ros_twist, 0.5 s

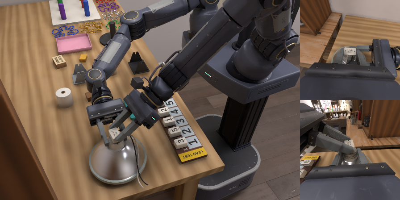R 626 238 103, 5 97 -24, 100 -5 0, 44. L 619 243 136, 80 5 -59, 4 -100 -3, 37. Camera 741 720 697, -31 -67 -67, -91 42 1

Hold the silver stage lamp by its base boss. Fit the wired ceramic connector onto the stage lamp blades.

right_twist: {linear: {x: 0.001, y: -0.001, z: 0.000}, angular: {x: 0.00, y: 0.00, z: 0.00}}
right_gripper: {position: 0.034}
left_twist: {linear: {x: 0.002, y: -0.001, z: -0.004}, angular: {x: 0.00, y: 0.01, z: 0.01}}
left_gripper: {position: 0.028}
